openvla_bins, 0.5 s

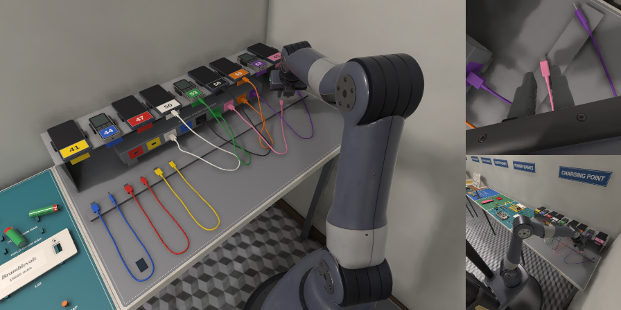R 172 -207 922, 3 20 98, 100 -1 -3, 20. Base. Camera 597, -2 -68 -73

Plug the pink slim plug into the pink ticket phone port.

129 129 129 128 130 131 46 128 128 128
